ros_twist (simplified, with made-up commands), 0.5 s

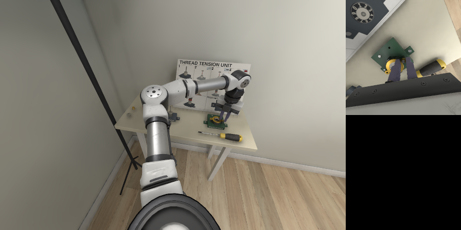R 719 -265 53, 0 0 -100, -60 -80 0, 16. Base. Head 1 42. Camera 253 2 495, 74 2 -67, 2 -100 0

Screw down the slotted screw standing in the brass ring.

twist: {linear: {x: 0.000, y: 0.000, z: 0.000}, angular: {x: 0.01, y: 0.00, z: 2.07}}
gripper: {position: 0.016}
cmd_vel: {linear: {x: 0.000, y: 0.000}, angular: {z: 0.000}}
head: {pan: 0.00, tilt: 0.00}
